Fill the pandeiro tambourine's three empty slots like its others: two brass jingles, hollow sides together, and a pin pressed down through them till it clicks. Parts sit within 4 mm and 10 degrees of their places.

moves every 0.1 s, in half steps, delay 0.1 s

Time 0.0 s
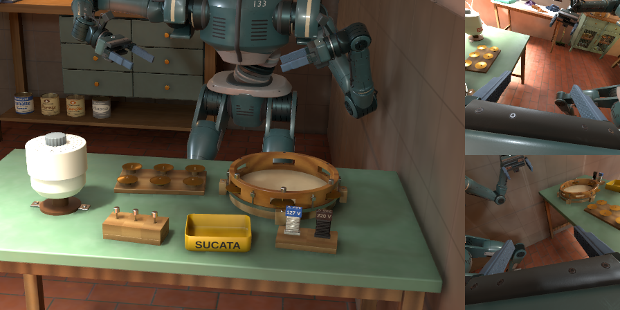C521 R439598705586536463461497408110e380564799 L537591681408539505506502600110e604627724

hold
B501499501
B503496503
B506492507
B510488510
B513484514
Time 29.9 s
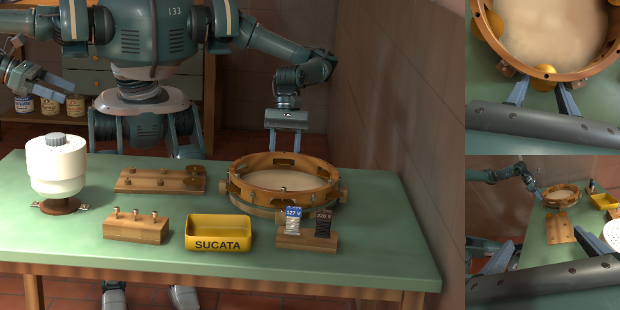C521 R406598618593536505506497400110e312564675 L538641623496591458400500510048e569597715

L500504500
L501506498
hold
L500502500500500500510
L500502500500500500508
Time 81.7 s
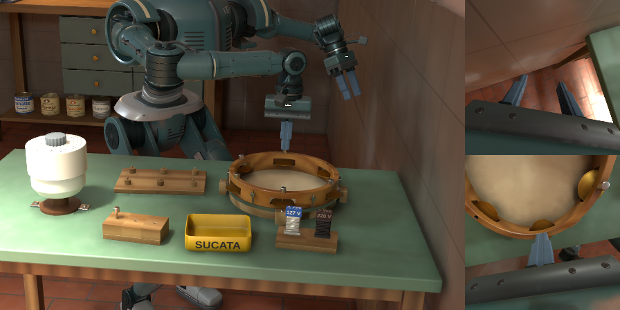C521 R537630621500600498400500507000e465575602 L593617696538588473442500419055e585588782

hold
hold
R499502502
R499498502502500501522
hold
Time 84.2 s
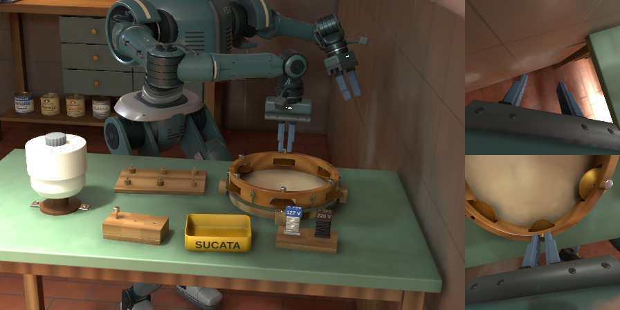C521 R537632621499600500400499507010e465576603 L593617696538588473442500419055e585588782

hold
hold
R500500500
R500502500500500500516
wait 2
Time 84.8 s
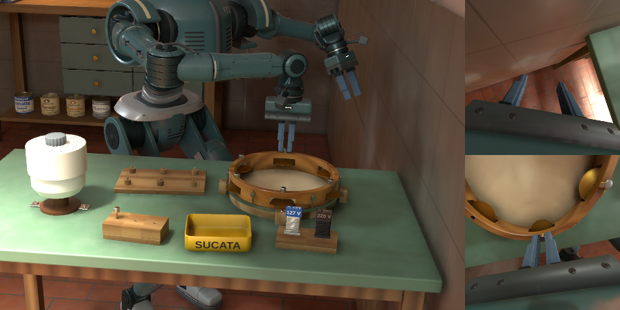C521 R537631621499600500400499507015e465576603 L593617696538588473442500419055e585588782

hold
R500498500
R500480500
R495462496
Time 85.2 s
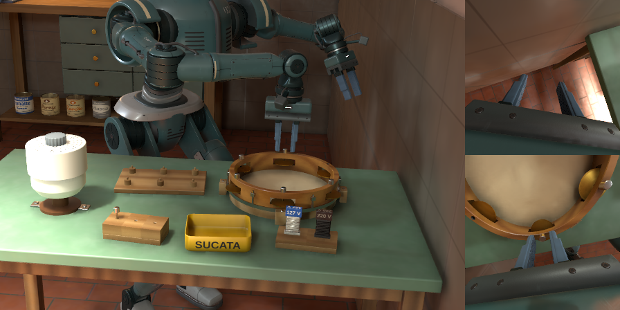C521 R537631621499600500400499507026e465576603 L593617696538588473442500419055e585588782

R474454477500504500500
R448460454500508500500
R428478437500510500500
R418494428500512500500
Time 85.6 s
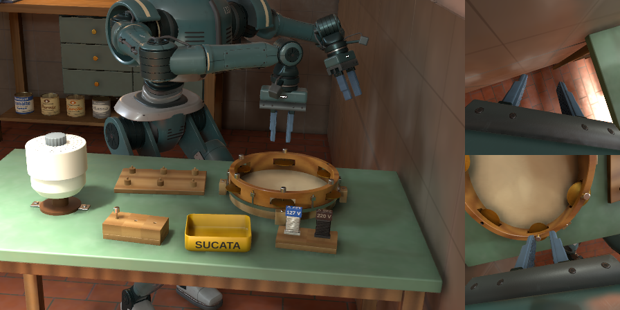C521 R532623617499600499401499510026e459572600 L593617696538588473442500419055e585588782

R415504424500512500500
R413504424500512500500
R414504426502512501500
R414504426502512501500e416492498
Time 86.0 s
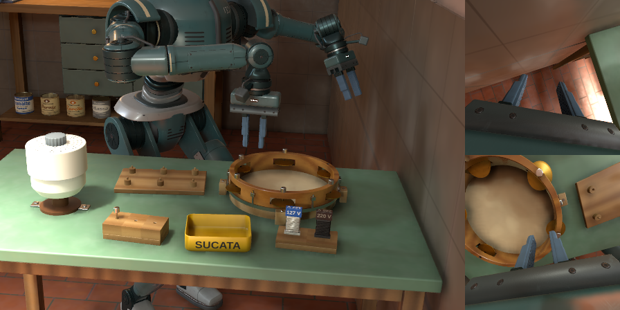C521 R514623600500600499402500519026e439572596 L593617696538588473442500419055e585588782

R415504424500512500500
R415502424500512500500
R413504424499512502500
R413504424499512502500
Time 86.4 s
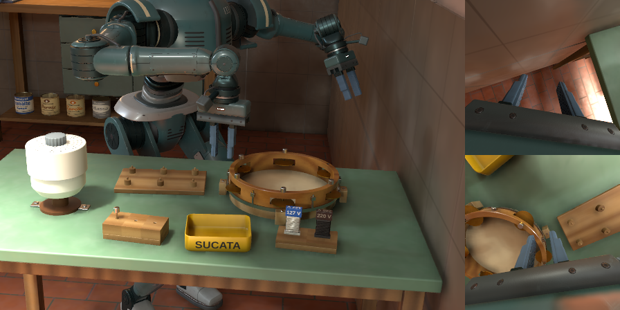C521 R496623584500600500404500527026e422571596 L593617696538588473442500419055e585588782

R414502426500512500500
R414502426500512500500
R413504424500512500500
R414504426500512500500
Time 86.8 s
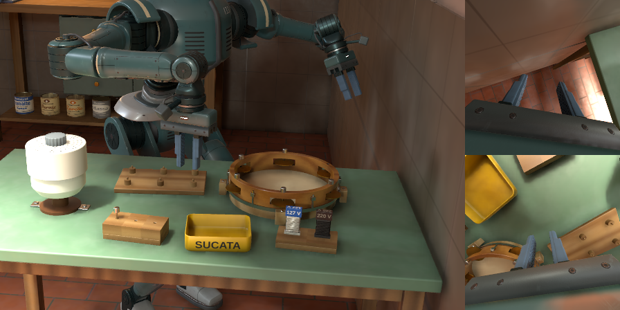C521 R478624568500600500407500536026e410572599 L593617696538588473442500419055e585588782

R414504426500512500500
R418504428500512500500
R425502434500512500500
R433502441498510499500
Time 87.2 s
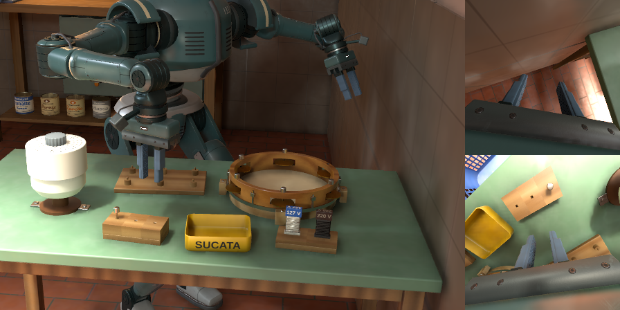C521 R460625552500600501410500544026e404572601 L593617696538588473442500419055e585588782

R444502451498508499500
R454502460500506500500
R476502477
R492500493
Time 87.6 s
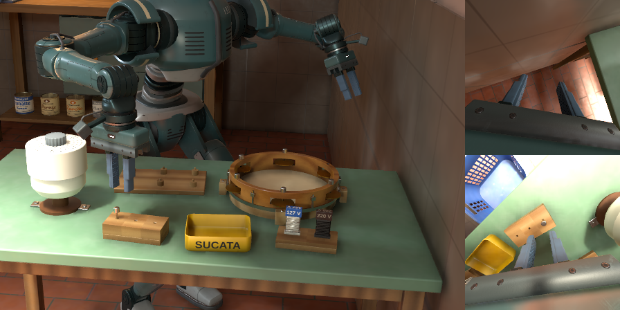C521 R448625540501600501413500550026e404572601 L593617696538588473442500419055e585588782

R500500500497500501500
hold
hold
R498516499
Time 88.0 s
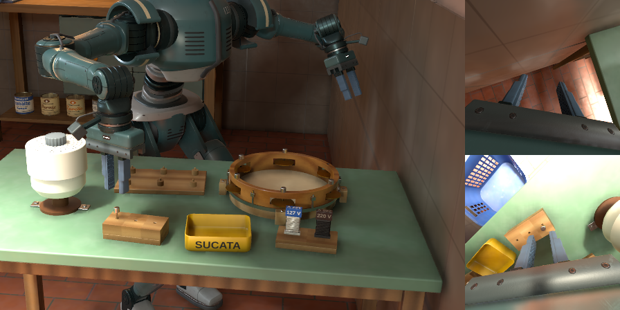C521 R447625539500600500413500550026e403572601 L593617696538588473442500419055e585588782

R497530497e500500500
R494540498
R498538499
R500534500
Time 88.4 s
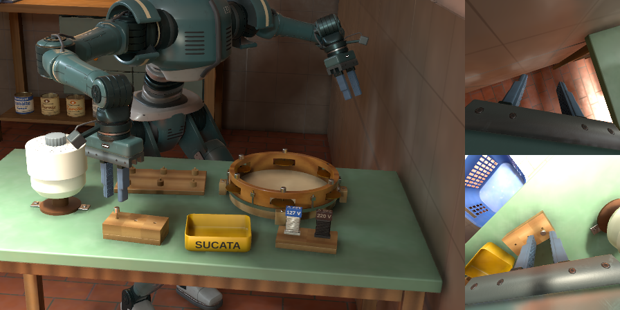C521 R447630539500600500413500550026e404573601 L593617696538588473442500419055e585588782

R501526498
R500514500
hold
hold
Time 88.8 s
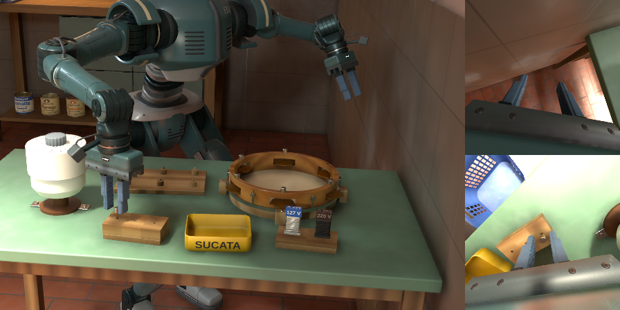C521 R446636539500600500413500550026e404574601 L593617696538588473442500419055e585588782

R500500500500500500474
hold
hold
hold
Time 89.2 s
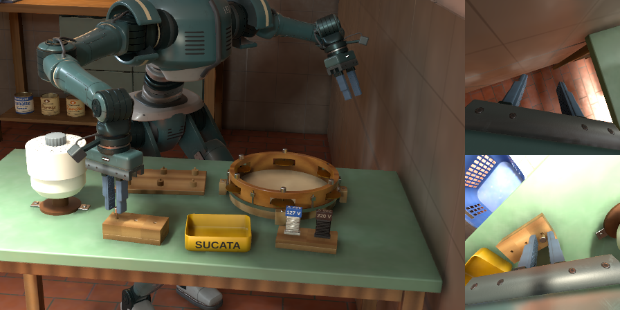C521 R446636539500600500413500550015e404574601 L593617696538588473442500419055e585588782

hold
hold
R500496500
R500482500
R500462500
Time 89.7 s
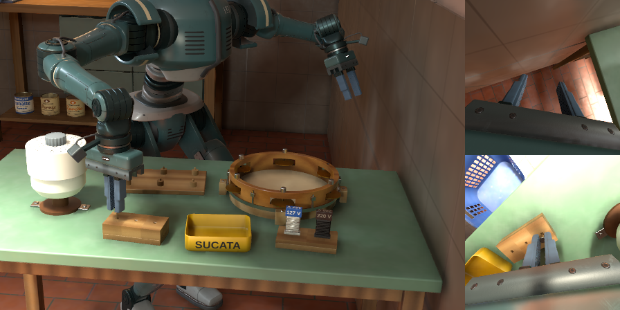C521 R446636539500600500413500550010e404574601 L593617696538588473442500419055e585588782

R505444504
R516436509
R545442523
R574454538500502500500
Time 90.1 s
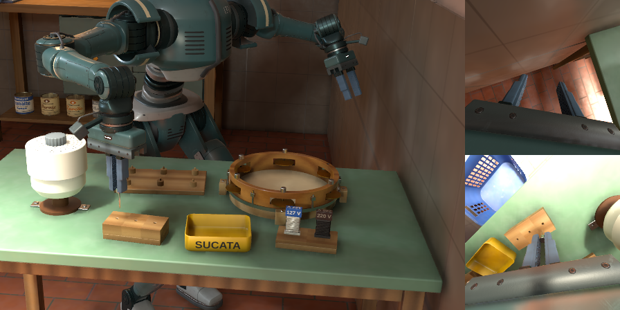C521 R449624540500600500413500550010e403572601 L593617696538588473442500419055e585588782

R592470548
R595480551500502500500
R595486551
R597486552
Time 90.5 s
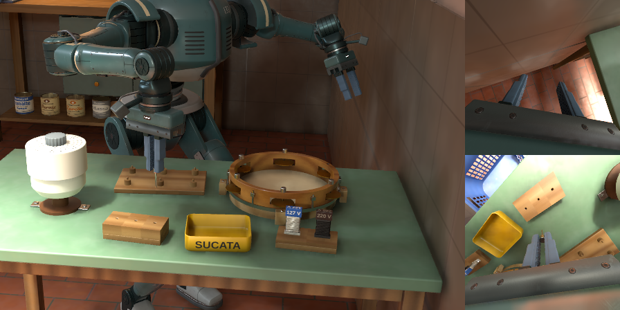C521 R468618551500600499414500551010e409570599 L593617696538588473442500419055e585588782

R597486552500502500500e552490487 Le500502500
R597486552e556488489
R599484553501502498500
R597486552
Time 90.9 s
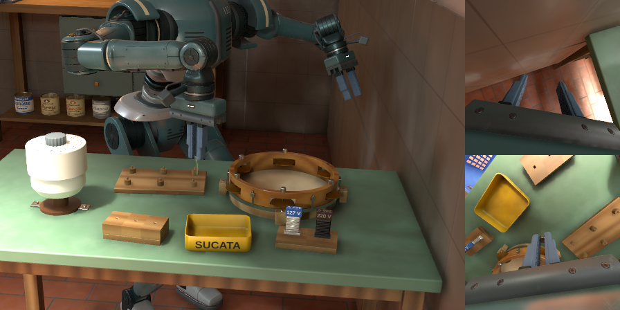C521 R488615563500600499415500552010e420569596 L593617696538588473442500419055e585588782

R597486552500502500500
R597486552500502500500
R595486551
R596486554500502500500
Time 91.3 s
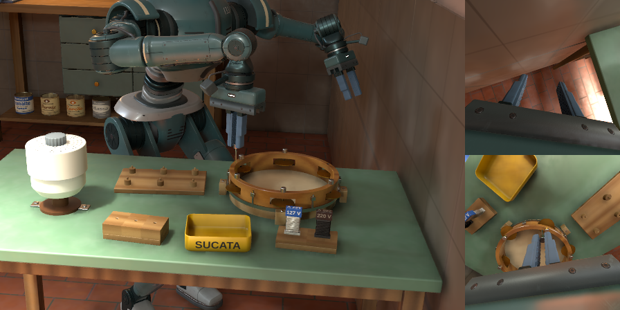C521 R509612574500600500415500553010e435567595 L593617696538588473442500419055e585588782

R594484553
R596484554501502498500
R597486552501502498500
R597486552500502500500
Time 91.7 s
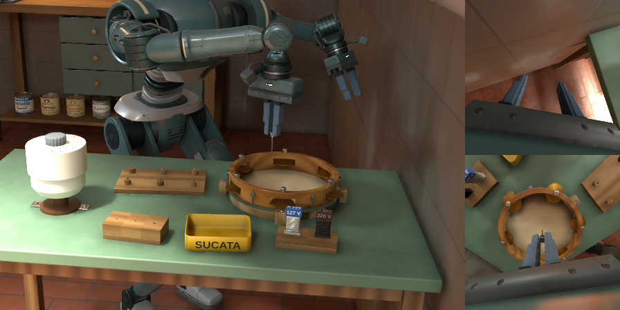C521 R529608586500600500416500554010e453565598 L593617696538588473442500419055e585588782

R597486552
R596486554498502499500
R596490554
R593500551501502498500
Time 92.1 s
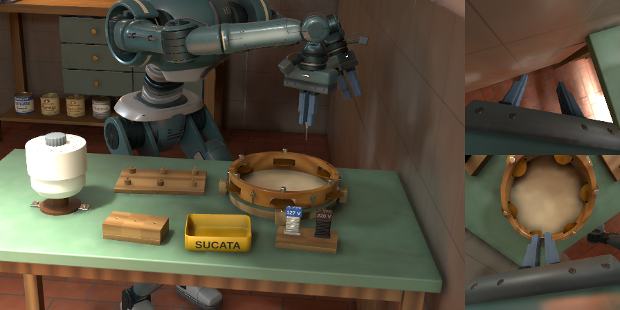C521 R549605597500600500417500556010e473563607 L593617696538588473442500419055e585588782

R570528537
R545554523
R520560509
R507546504
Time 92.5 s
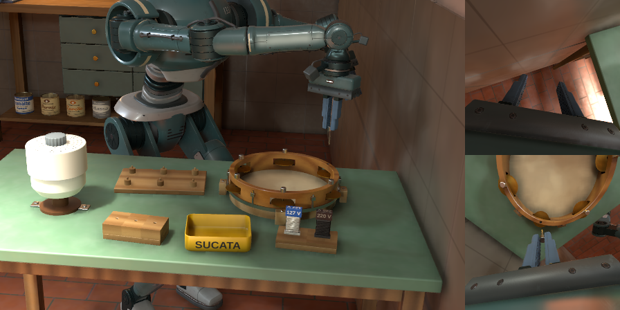C521 R562613605500600500417500556010e488564619 L593617696538588473442500419055e585588782

R500524500
hold
hold
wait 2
R499510496499500504500
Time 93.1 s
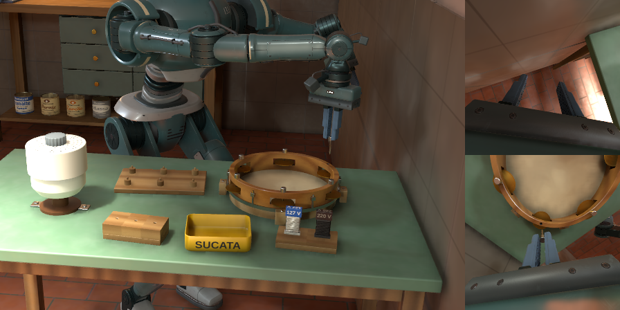C521 R562617605501600500417500556010e489567619 L593617696538588473442500419055e585588782

R500522494
R501526496497500503500
R501522496
R501518498
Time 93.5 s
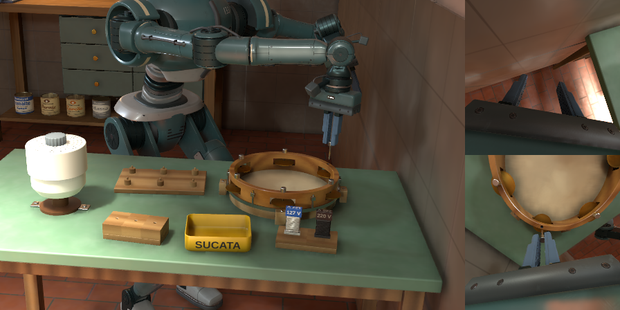C521 R562621604498600499417499556010e490569621 L593617696538588473442500419055e585588782

R500516500
R498514499
R500510500
R500506500
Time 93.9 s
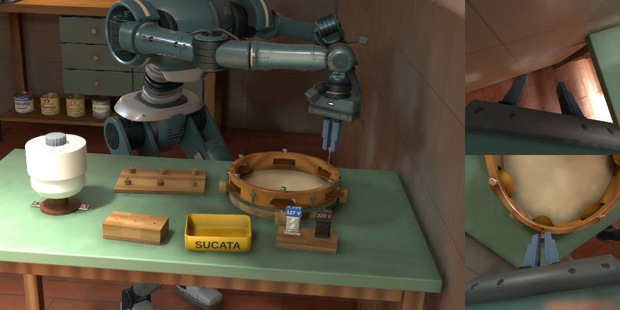C521 R562624604498600499417499556010e490571621 L593617696538588473442500419055e585588782

hold
hold
hold
R500510500
R500520500
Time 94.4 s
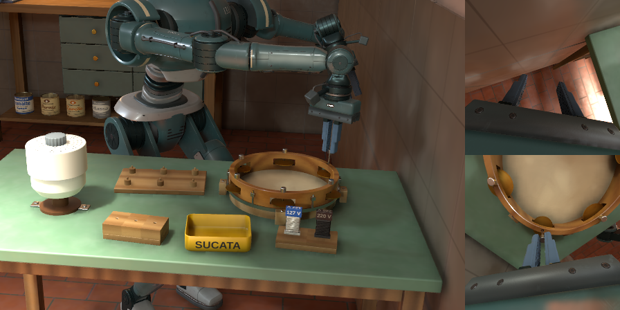C521 R562625604498600499417499556010e490571621 L593617696538588473442500419055e585588782

R500526500
R498528499500500500510
R499528502
hold
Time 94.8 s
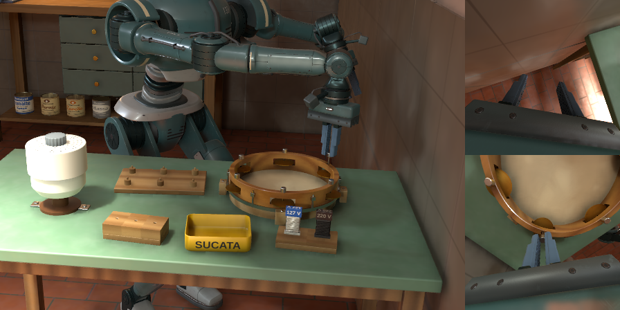C521 R562628604499600499417500556014e490573620 L593617696538588473442500419055e585588782

hold
hold
R501488498
R500478500
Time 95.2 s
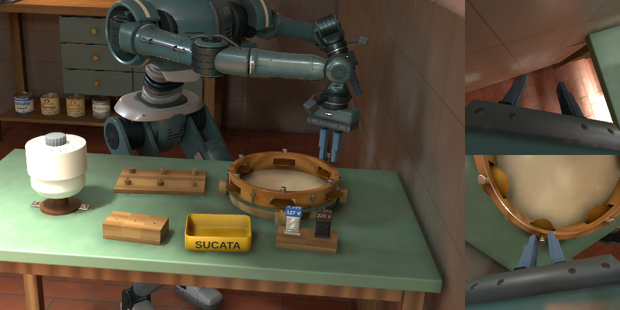C521 R562630604498600499417499556020e490574620 L593617696538588473442500419055e585588782

R500474500
R501478498
hold
R502496501
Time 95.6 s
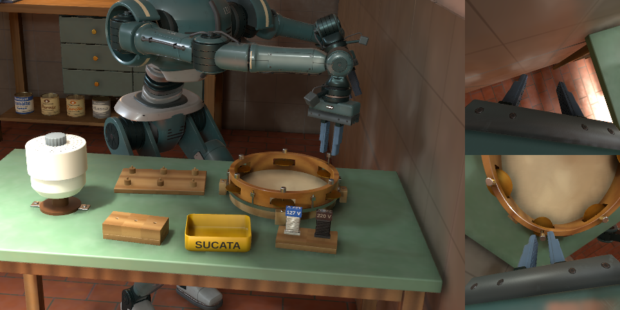C521 R562626604498600499417499556020e490571620 L593617696538588473442500419055e585588782

hold
R500500500500500500480
hold
hold
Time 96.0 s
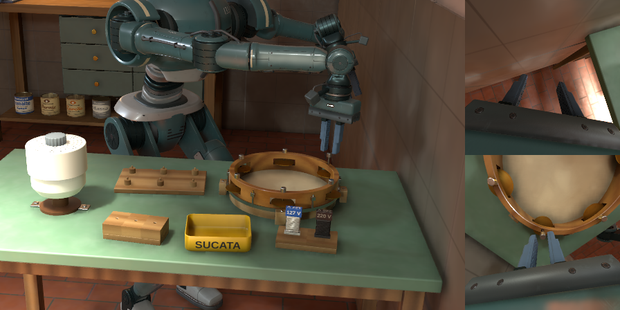C521 R563625604498600499417499556016e490571621 L593617696538588473442500419055e585588782

hold
hold
hold
R500504500
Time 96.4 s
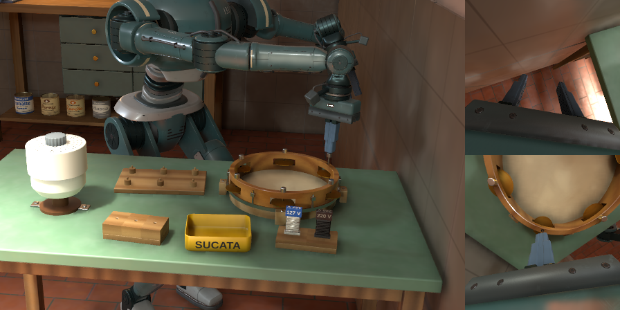C521 R562625604498600499417499556000e490571621 L593617696538588473442500419055e585588782

R500514500
R500522500
R497524501
R497530501
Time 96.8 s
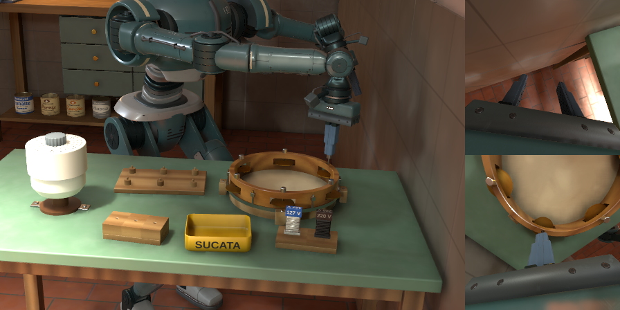C521 R562627604499600498417500556000e490572621 L593617696538588473442500419055e585588782

R497538501
R497544501
R499538502
R499532504
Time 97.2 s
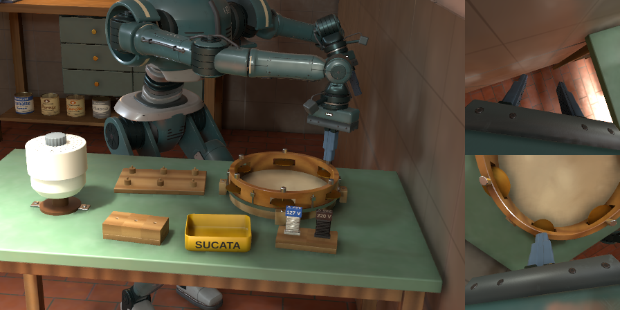C521 R562630603499600498417500556000e489574620 L593617696538588473442500419055e585588782

hold
R499528504
R499522502503500503500
R499514502
R501510503
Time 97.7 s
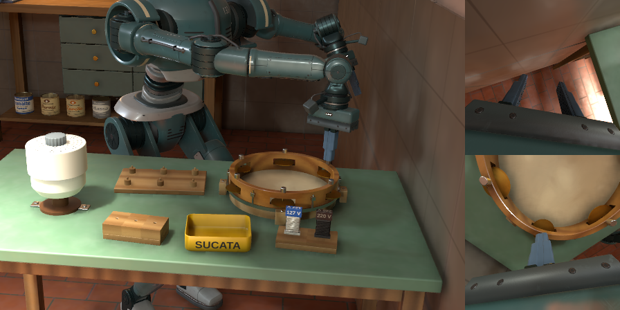C521 R562630603499600498417500556000e490574621 L593617696538588473442500419055e585588782

R501506503
hold
hold
R501502503
R501498503500500500522
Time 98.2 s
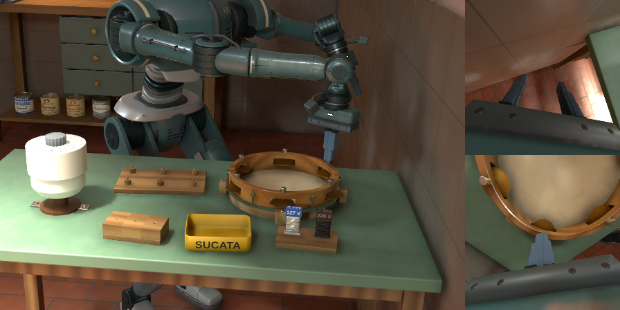C521 R562630603498600499417499556000e490574621 L593617696538588473442500419055e585588782

hold
R500496500
hold
hold
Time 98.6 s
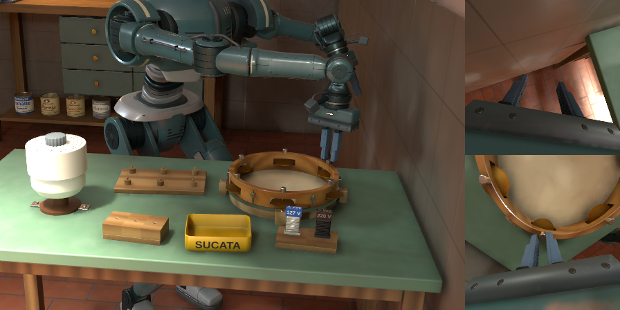C521 R562630604498600499417499556019e490573621 L593617696538588473442500419055e585588782

hold
R500502500
R500508500
R500516500
hold
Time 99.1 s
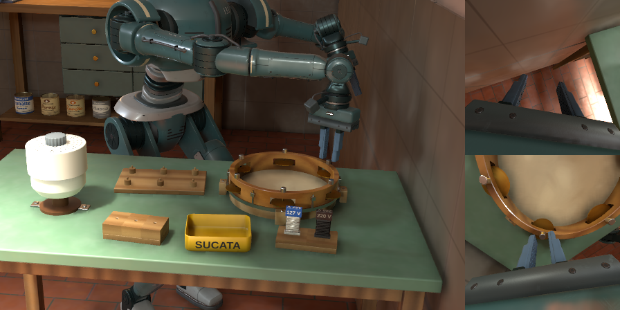C521 R562630604498600499417499556022e490574621 L593617696538588473442500419055e585588782

hold
hold
R500500500500500500478
hold
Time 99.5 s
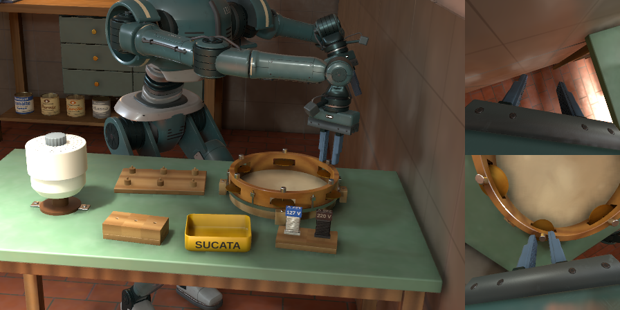C521 R562632604498600499417499556022e490574621 L593617696538588473442500419055e585588782

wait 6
R500498500
R500496500
hold
hold
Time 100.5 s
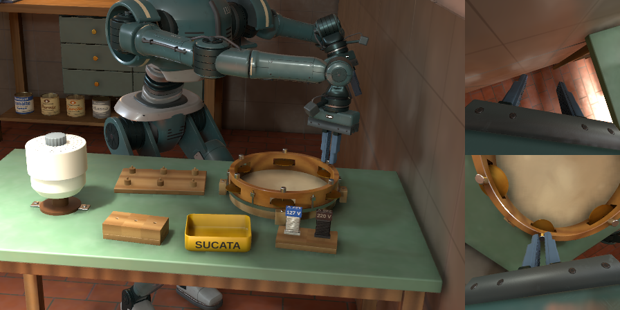C521 R562632604498600499417499556010e490574621 L593617696538588473442500419055e585588782

hold
R500500500
R500502500500500500516
hold
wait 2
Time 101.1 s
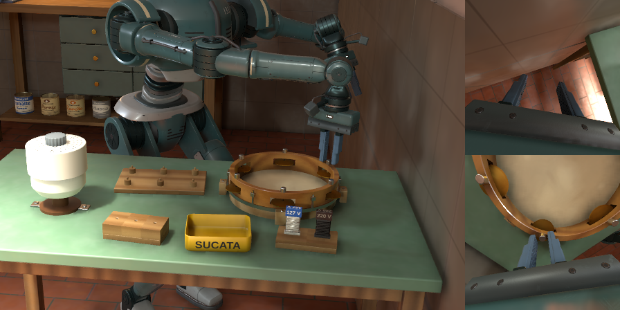C521 R563632604498600499417499556025e490574621 L593617696538588473442500419055e585588782

R499498502
R499482502
R500462500500500500529
R495434503
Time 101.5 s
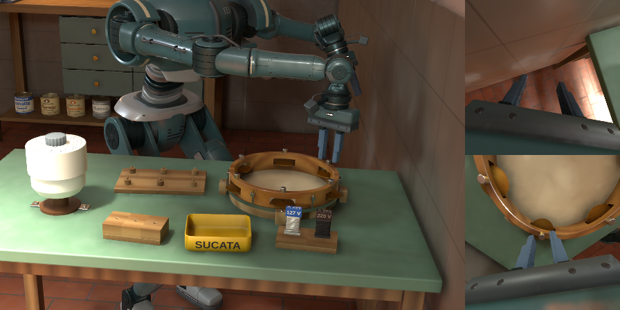C521 R562629604498600499417499556026e490574621 L593617696538588473442500419055e585588782

R485416508
R477408514
R472418516
R477436514
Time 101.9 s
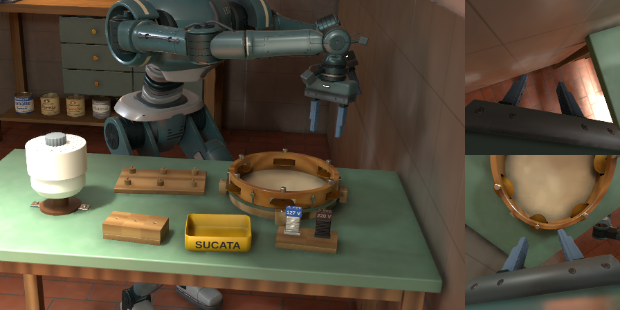C521 R559612606498600498417500556055e486566617 L593617696538588473442500419055e585588782

R482458509
R492480504
hold
hold
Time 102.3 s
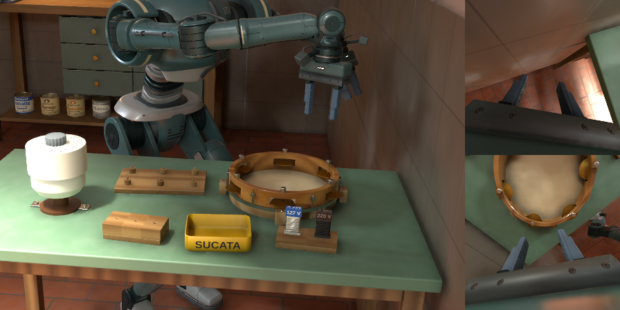C521 R556604607498600499417499556055e483561614 L593617696538588473442500419055e585588782

hold
hold
hold
hold
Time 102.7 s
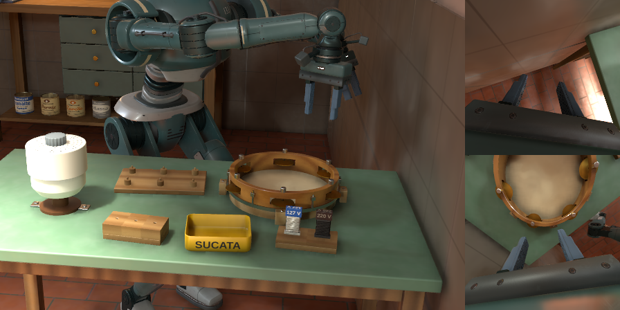C521 R556604607498600499417499556055e483561615 L593617696538588473442500419055e585588782

hold
hold
hold
hold
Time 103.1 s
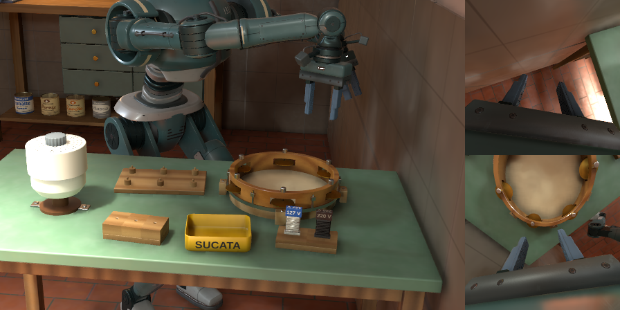C521 R556604607498600499417499556055e483561615 L593617696538588473442500419055e585588782

done
